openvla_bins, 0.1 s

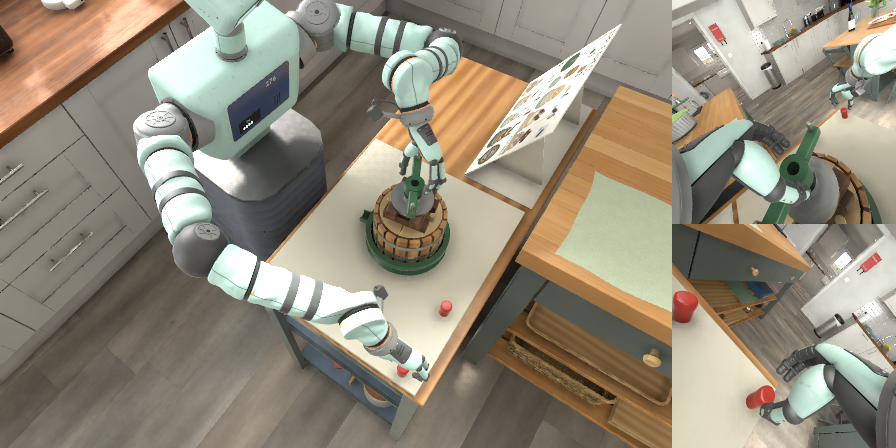R 139 281 916, 6 51 86, 84 44 -32, 40, tips 13 13 105, 20 66 105, 5 66 105. L 161 -89 922, -17 68 71, -71 -59 39, 52, tips 13 -7 105, 20 -71 105, 6 -71 105. Base. Camera 1016, -6 -51 -86

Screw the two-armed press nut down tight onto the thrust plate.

128 128 128 128 128 128 127 128 128 128 128 128 128 128 128 128 125 123 122 137 125 125 206 128 132 128 128 123 128 128 124 128 128 128 128
